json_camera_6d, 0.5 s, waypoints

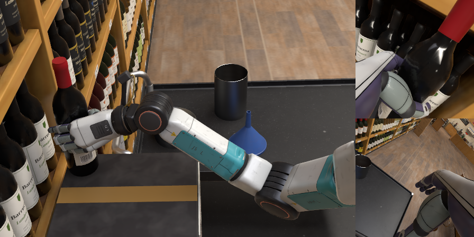R 421 -262 1071, 5 79 61, 3 -61 79, 93, tips 15 -10 122, 21 103 119, 4 105 123, -13 105 119, -28 101 98. L -246 11 1101, -60 -6 80, 73 -46 51, 63, tips 16 -9 123, 20 -91 122, 4 -82 123, -13 -86 120, -28 -90 104. Camera 876, -5 -79 -61
{"right": {"position": [0.421, -0.262, 1.071], "rotation": [-0.998, 0.026, 0.053, 0.026, -0.614, 0.789], "gripper": 0.093, "thumb": [0.015, -0.010, 0.122], "index": [0.021, 0.103, 0.119], "middle": [0.004, 0.105, 0.123], "ring": [-0.013, 0.105, 0.119], "little": [-0.028, 0.101, 0.098]}, "left": {"position": [-0.246, 0.011, 1.101], "rotation": [-0.334, -0.888, -0.316, 0.728, -0.456, 0.511], "gripper": 0.063, "thumb": [0.016, -0.009, 0.123], "index": [0.020, -0.091, 0.122], "middle": [0.004, -0.082, 0.123], "ring": [-0.013, -0.086, 0.120], "little": [-0.028, -0.090, 0.104]}}

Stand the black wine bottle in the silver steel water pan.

{"right": {"position": [0.421, -0.262, 1.071], "rotation": [-0.998, 0.025, 0.053, 0.026, -0.613, 0.790], "gripper": 0.093, "thumb": [0.015, -0.010, 0.122], "index": [0.021, 0.103, 0.119], "middle": [0.004, 0.105, 0.123], "ring": [-0.013, 0.105, 0.119], "little": [-0.028, 0.101, 0.098]}, "left": {"position": [-0.218, -0.034, 1.091], "rotation": [-0.324, -0.892, -0.314, 0.733, -0.447, 0.513], "gripper": 0.047, "thumb": [0.019, -0.059, 0.104], "index": [0.020, -0.071, 0.124], "middle": [0.005, -0.064, 0.119], "ring": [-0.012, -0.079, 0.119], "little": [-0.028, -0.090, 0.104]}}
